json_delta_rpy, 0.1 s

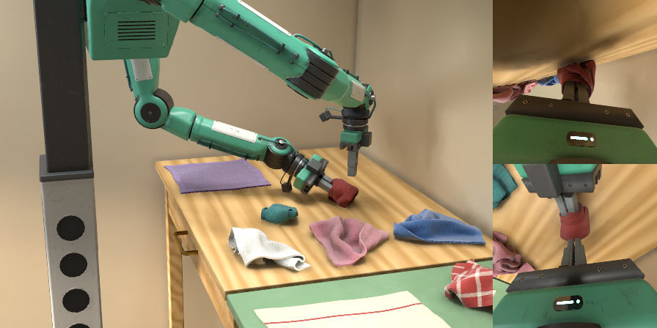R 635 -7 238, -2 -2 -100, 63 78 -2, 3. L 610 11 174, 71 -56 -43, 71 60 38, 4. Base. Camera -136 -1748 846, 25 92 -30, 97 -26 0

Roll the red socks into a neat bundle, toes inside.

{"right": {"position": {"x": -0.6, "y": 0.9, "z": -7.3}, "grip": 0.06}, "left": {"grip": 0.03}}
